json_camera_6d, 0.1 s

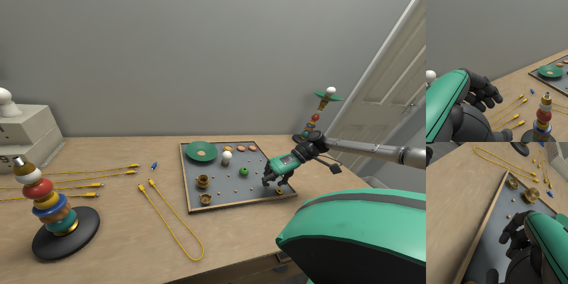R 224 166 578, -19 82 54, -95 -2 -30, 24, tips 17 19 107, 17 74 108, 6 44 74, -10 40 66, -21 39 60. L -475 -5 147, 45 60 66, -5 75 -66, 39, tips 15 -20 124, 21 -74 125, 4 -74 125, -12 -75 122, -27 -77 109. Base. Head -41 24. Camera 474, 15 -82 -55
{"right": {"position": [0.224, 0.166, 0.578], "rotation": [0.238, 0.572, -0.785, -0.953, -0.019, -0.303], "gripper": 0.024, "thumb": [0.017, 0.019, 0.107], "index": [0.017, 0.074, 0.108], "middle": [0.006, 0.044, 0.074], "ring": [-0.010, 0.040, 0.066], "little": [-0.021, 0.039, 0.060]}, "left": {"position": [-0.475, -0.005, 0.147], "rotation": [0.890, -0.265, -0.371, -0.050, 0.752, -0.657], "gripper": 0.039, "thumb": [0.015, -0.020, 0.124], "index": [0.021, -0.074, 0.125], "middle": [0.004, -0.074, 0.125], "ring": [-0.012, -0.075, 0.122], "little": [-0.027, -0.077, 0.109]}, "base": [0.000, 0.000, 0.000], "head": [-0.714, 0.418]}

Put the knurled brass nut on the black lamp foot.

{"right": {"position": [0.259, 0.177, 0.593], "rotation": [0.312, 0.572, -0.759, -0.935, 0.042, -0.353], "gripper": 0.024, "thumb": [0.017, 0.019, 0.107], "index": [0.017, 0.074, 0.108], "middle": [0.006, 0.044, 0.074], "ring": [-0.010, 0.040, 0.066], "little": [-0.021, 0.039, 0.060]}, "left": {"position": [-0.475, -0.005, 0.147], "rotation": [0.890, -0.265, -0.371, -0.050, 0.752, -0.658], "gripper": 0.039, "thumb": [0.015, -0.020, 0.124], "index": [0.021, -0.073, 0.125], "middle": [0.004, -0.074, 0.125], "ring": [-0.012, -0.075, 0.122], "little": [-0.027, -0.077, 0.109]}, "base": [0.000, 0.000, 0.000], "head": [-0.713, 0.418]}
